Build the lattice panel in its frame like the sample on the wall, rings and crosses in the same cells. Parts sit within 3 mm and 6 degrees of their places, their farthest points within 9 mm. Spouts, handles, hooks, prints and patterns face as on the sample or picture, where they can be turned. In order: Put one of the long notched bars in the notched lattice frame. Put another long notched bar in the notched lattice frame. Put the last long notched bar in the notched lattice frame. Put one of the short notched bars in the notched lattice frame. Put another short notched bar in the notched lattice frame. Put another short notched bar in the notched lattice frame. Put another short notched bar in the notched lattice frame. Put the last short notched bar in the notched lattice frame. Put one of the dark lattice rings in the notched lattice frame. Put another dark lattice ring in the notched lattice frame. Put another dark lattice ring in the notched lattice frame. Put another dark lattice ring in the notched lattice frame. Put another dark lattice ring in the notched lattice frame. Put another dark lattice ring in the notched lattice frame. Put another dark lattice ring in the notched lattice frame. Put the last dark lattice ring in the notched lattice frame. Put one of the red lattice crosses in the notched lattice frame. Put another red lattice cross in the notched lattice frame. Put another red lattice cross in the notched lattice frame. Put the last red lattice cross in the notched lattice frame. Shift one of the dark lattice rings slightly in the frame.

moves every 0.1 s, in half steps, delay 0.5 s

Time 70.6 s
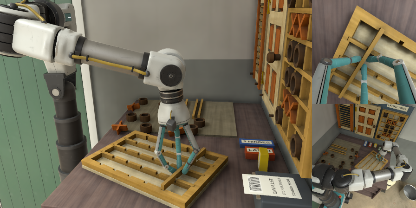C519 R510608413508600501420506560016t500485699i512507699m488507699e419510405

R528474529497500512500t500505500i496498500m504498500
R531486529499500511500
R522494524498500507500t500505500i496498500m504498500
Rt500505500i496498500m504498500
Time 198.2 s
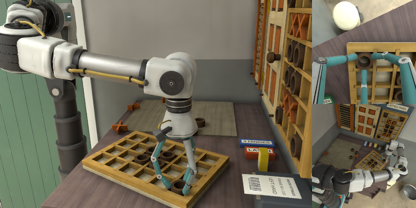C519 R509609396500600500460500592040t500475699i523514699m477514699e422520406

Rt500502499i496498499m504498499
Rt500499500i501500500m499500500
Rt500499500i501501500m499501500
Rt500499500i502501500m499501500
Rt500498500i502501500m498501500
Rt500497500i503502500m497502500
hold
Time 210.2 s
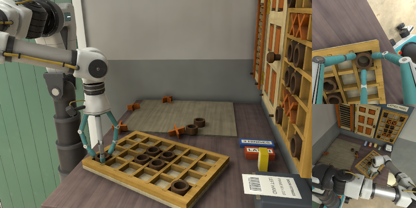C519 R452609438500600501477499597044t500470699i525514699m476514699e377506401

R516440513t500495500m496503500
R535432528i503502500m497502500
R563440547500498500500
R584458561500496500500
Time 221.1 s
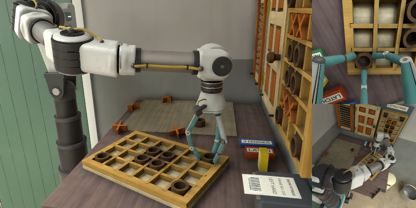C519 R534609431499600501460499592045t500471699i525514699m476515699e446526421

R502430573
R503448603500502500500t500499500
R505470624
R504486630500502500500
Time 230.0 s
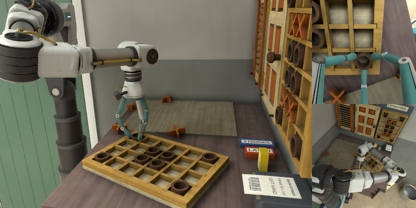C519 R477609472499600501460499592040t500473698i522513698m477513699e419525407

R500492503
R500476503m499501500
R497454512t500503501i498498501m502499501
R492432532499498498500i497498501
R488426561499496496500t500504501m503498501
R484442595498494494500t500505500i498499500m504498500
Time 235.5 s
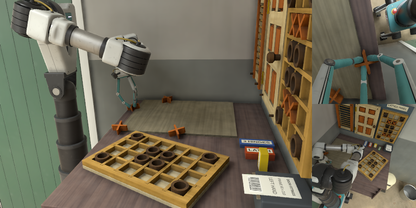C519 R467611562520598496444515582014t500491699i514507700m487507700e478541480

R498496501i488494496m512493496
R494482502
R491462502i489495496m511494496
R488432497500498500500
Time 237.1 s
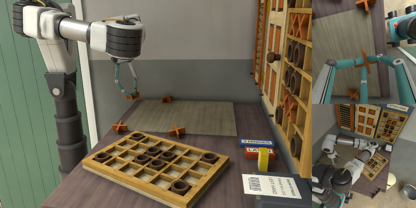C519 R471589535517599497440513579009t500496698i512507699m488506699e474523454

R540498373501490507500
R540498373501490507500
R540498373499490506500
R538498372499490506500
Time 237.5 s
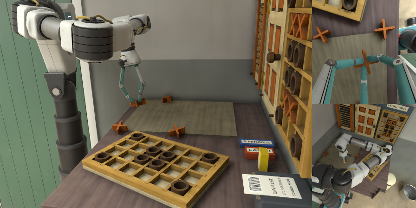C519 R478590512513599498435510575009t500496698i512507699m488506699e457520429

R538498372499490506500
R538498372499490506500
R541498372499492506500
R541496372499492506500
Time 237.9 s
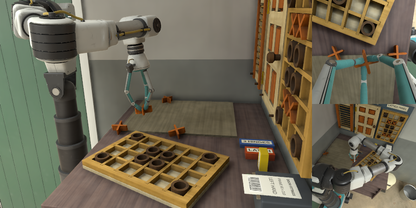C519 R484590492509600499431507572009t500496698i512507699m488506699e438516414

R540496373501492504500t500506498i489493496m512493495
R538496372501492504500
R538498372501492504500
R538504372498492504500
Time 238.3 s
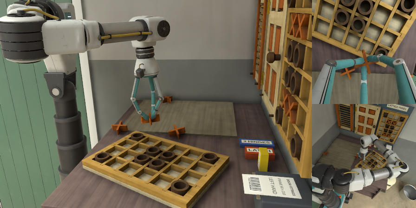C519 R491590468505600500426504568009t500496698i512507699m488506699e424515407

R538514378500492503500
R533534394500494503500
R526552415
R516558446498498501500
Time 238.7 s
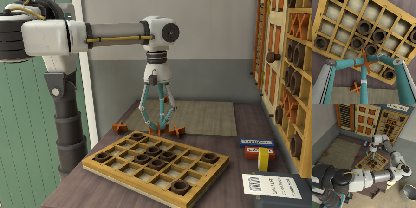C519 R499590442500600501423499563008t500495699i512506699m488506699e418514405

R507550474
R501532494
hold
hold
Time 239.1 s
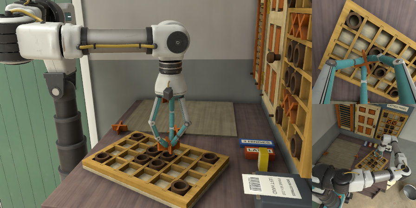C519 R506594420498600502420497560008t500495699i512506699m488506699e419515405

hold
hold
hold
R497496503
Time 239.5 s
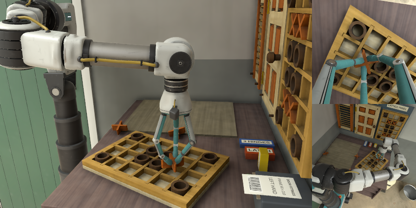C519 R507602415497600502420496560008t500495699i512506699m488506699e421518406

R497494503i488495496m511493496
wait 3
R500502503500498500500
R500506503
R500510503
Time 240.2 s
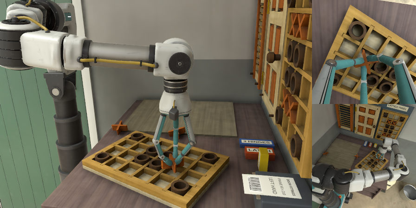C519 R507603415497600502420497560008t500495699i512506699m488506699e421518406

R498512501
R498510501
R498508501
R500506503
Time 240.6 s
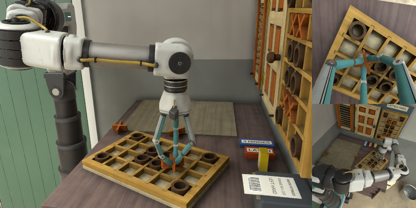C519 R507603415497600502419497559008t500495699i512506699m488506699e421518406

R500506503
hold
R497500503
Ri489494495
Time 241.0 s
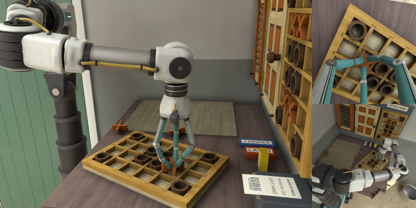C519 R508605415497600502419497559008t500495699i512506699m488506699e421519406

hold
hold
R498500501t500511496i483490493m518490492
R498504501t500515494i478487490m523487489
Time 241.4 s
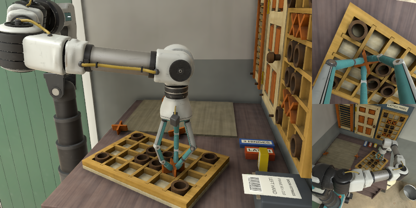C519 R508606415497600502419497559008t500495699i512506699m488506699e422519406

R498508501e503496500
R498512501e504500502
R497514503t500515494
R497516503
R497516503
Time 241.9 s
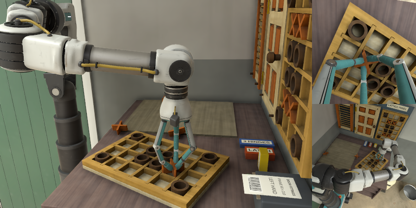C519 R508607415497600502419497559008t500495698i512506698m488506699e421519406

R497516503
R497516503
R497516503
R498498501
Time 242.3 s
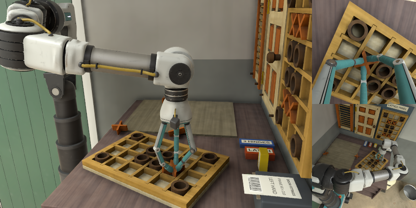C519 R508608415497600502419497559007t500496698i511506698m489505698e422519406

hold
hold
hold
hold
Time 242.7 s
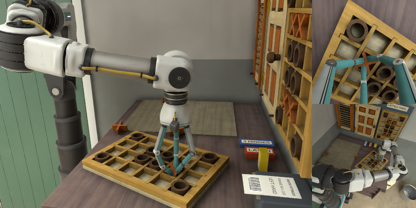C519 R508610415497600502419497559007t500496698i511506698m489506698e422520407

hold
Rt500512495i483489492m518489492
Rt500504499i493496498m507496498
Rt500499500i501500500m499500500
Rt500499500i501501500m499501500
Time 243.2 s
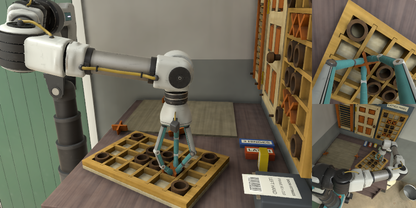C519 R508610415497600502419497559007t500496698i511506698m489506698e422520407

Rt500499500
Rt500499500
Rt500498500i501500500m499500500
R500494503t500489500i506503500m495503500
R501488502t500488501i507504501m494504501
R501474502
R500462503t500490502i505503501m496503501
R491442515t500488501i504503500m497502500
R479426535502502499500t500494500i502501500m499501500
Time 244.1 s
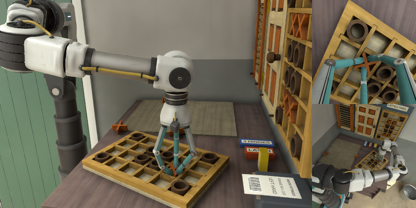C519 R508610415497600502419497559012t500493698i513507698m486507699e422520407

R460430562503506497500t500499500i499500500m501500500
R445448585506508498500i498499500
R435472601507510499500
R430486608508512501500
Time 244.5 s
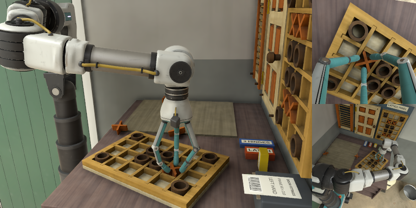C519 R508606415497600502419497559033t500480699i521512699m480512700e422519406

R429494610510514500500
R429496610510514500500
R428498612510514500500
R428498612511514501500
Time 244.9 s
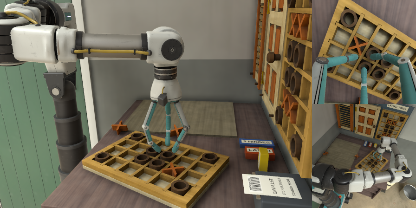C519 R501595426499600504421497562035t500476700i521512699m480512700e416515404

R429498610513516500500
R428498609513516500500
R429498610512514498500
R429498610510514500500e490498498
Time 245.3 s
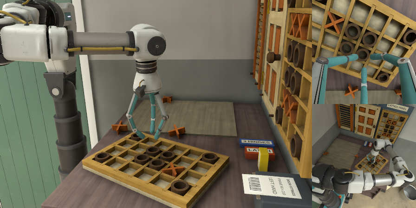C519 R489595445500600509427494568035t500476700i521512699m480512700e409514402

R429500610510512502500e502500499
R431504609510512502500
R439516603508510501500
R449528592507508499500
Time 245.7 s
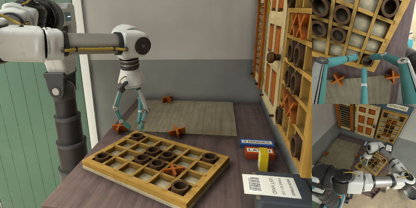C519 R478595463502599514433491573035t500476700i521512699m480512700e405515401

R464536567
R480538542504502502500
R491526520
hold
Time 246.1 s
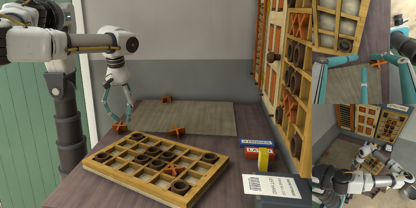C519 R465595485503598520440486578035t500476700i521512699m480512700e406515402

R498502504
hold
hold
hold
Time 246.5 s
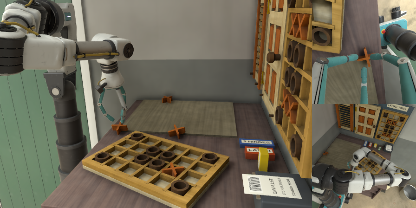C519 R459602496504597523442483580035t500476700i521512699m480512700e412520404

hold
R498510504500502497500
R498522507
R498532510502502496500
R500534513
R500530510
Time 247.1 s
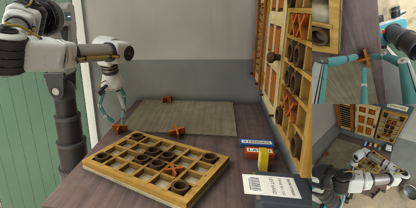C519 R459603496503597523442483580035t500476700i521512699m480512700e412521404

R500524510t500503500i498499500m503498500
R499514508t500505500i496498500m504497500
R495506509
Ri498499500m502499500
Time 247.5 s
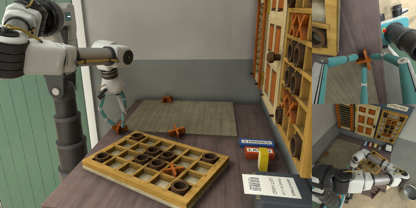C519 R459607497505597524442483580035t500476700i521512699m480512700e412522404

Rt500506498i493496498m508496497
Rt500501500i499499500m502499500
Rt500502501i499499501m501499501
Rt500502501i498499501m502499501
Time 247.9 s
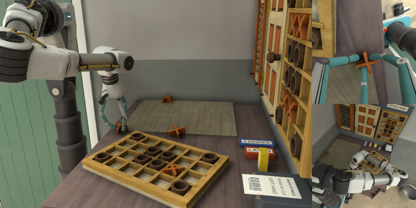C519 R459611498506597524443483580028t500480700i518511699m483510700e413525405

Rt500505500i496498500m504498500
Rt500506500i495498500m505497500
Rt500505500i495498500m505498500
Rt500505500i499500500m501500500
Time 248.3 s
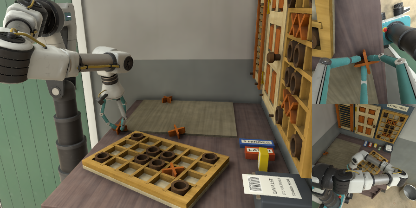C519 R459611499506597524443483580020t500484699i515508699m487507699e414525405

Rt500505500
Rt500505500
Rt500502499i493497498m508497498
Rt500505497i488493496m514493495
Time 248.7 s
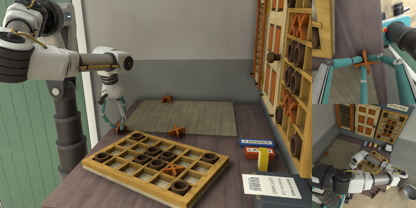C519 R459611499506597524442483580014t500489700i514507700m488506700e414525405

R498496501t500508496i484491494m517490493
R497482500i485494495m516492494
R497462493m515492494
R499434483
